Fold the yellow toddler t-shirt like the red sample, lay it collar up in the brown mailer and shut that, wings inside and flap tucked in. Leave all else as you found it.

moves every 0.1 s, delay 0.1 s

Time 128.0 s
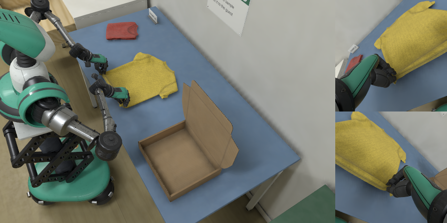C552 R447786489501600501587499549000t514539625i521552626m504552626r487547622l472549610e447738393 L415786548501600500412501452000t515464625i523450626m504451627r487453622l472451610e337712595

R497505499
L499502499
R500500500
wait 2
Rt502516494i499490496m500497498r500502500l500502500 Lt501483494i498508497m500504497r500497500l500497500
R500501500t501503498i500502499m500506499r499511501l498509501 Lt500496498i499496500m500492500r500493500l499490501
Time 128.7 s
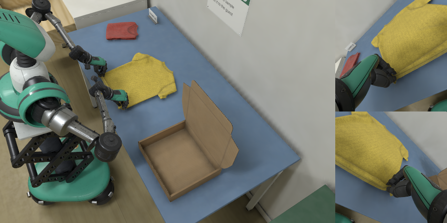C552 R446788489500600500587500549000t514539625i521552626m504552626r487547622l472549610e447738393 L414788547500600500413500452000t515464625i523450626m504451627r487453622l472451610e337713595

Rt501489499i500513499m500514500r499520500l499522501 L500500500t500508500i499486501m500481501r499482500l499483501
R499501500t500484500i500515500m500512500r500516500l500517500 L499501500t500513500i499485500m500485499r500480500l500482500
Rt500482500i500516499m500513500r501508499 Lt500514501i499483500m500488499l501489499
R499501500t500491501i500508500m500507500r501506500l502505499 L500501499t500507500i500490499m500494498l501494499
R500501500500501500500t500498500i500502500m500504500 L500501499l501496499
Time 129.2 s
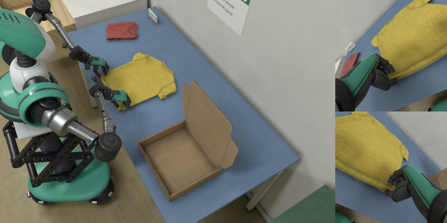C552 R446789489500600500587500549025t515526624i521567626m504566626r487565622l472568610e446739393 L414788547500600500412500452024t515474625i521436626m504435626r487433622l472432610e337713595

R500501500i500499500 Li500499499m500498500r500499500
Ll500498500
hold
L500500500
hold
Ri500501500r500501500 Lt500501500r500499500
R500494500t500498500i500502500m500502500r500502500l500502500 L500495500500500499500t500502500i500498500m500498500r500498500l500498500
R501486500 L500487500
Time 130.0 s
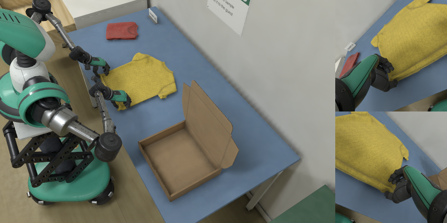C552 R446789489500600500588500548030t515524624i521569625m504569626r488570622l473572610e447739394 L414789547500600500413500452031t515476624i521431625m504431625r487430622l472428609e338713595

R504476502 L503476502
R508469504e506486505 L507468504e496485499
R517469510500502500500 L516469510501498500500e501483499
R529476517500504500500 L527477517501496500500e510485498
R537484522500505500500 L535485522500495500500
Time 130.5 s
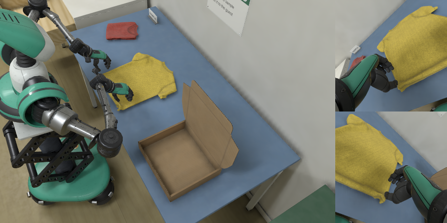C552 R453775492500600500589500546034t515522624i521571625m504571626r488571622l473573610e450733398 L420775551501600501414501449034t515478624i521429625m504429626r487428622l472426609e337707595

R540490524500505500500 L539489525500495499500
R540493524500504499500 L539492525500495499500
R540494524500504499500 L538494525501496499500
R541496524501504499500 L538495525501496499500e522496495
R541497524501504499500e506498525 L538497526501496499500e522495494
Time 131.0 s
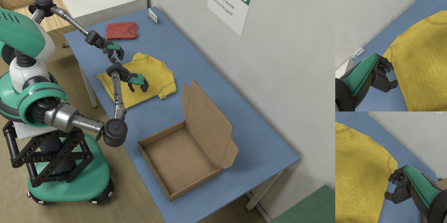C552 R471772503500600500592500539034t515522624i521571625m504571626r488572622l473573610e453733407 L438771562501600501418501443034t515478624i521429625m504429626r487428622l472426609e345705593

R541500524500504498500e505497526 L538499526500495499500e524498493
R541500525501505498500e504497528 L538500526501495499500e525500492
R540504524501505499500e503500529 L537504525501494499500e527504491
R540506524501504499500 L538505526501494499500e527506490
R540509524500504498500 L538508526500493499500e528507488
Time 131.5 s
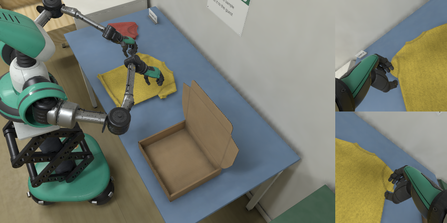C552 R494772516501600500595499532034t515522624i521571625m504571626r488572622l473573610e456733424 L459772576502600501424502435034t515478624i521429625m504429626r487428622l472426609e361705588

R540512524500504498500 L537511526501494499500e529509486
R537513522501504498500 L533513523501494499500e529511485
R533512519501504498500 L530512521501495498500
R526511515 L524510517501496498500
R519508511500502498500 L517508512501497499500
